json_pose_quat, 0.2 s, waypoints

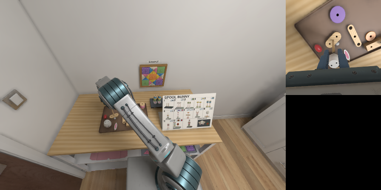R 551 374 901, -1 -1 -100, -36 -93 2, 22. Base. Camera 5 145 1562, 71 -5 -70, -7 -100 0
{"arm": {"position": [0.551, 0.374, 0.901], "rotation": [0.008, 0.983, -0.185, -0.003], "gripper": 0.022}, "base": [0.000, 0.000, 0.000]}

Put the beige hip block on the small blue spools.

{"arm": {"position": [0.551, 0.373, 0.879], "rotation": [0.007, 0.983, -0.185, -0.003]}}
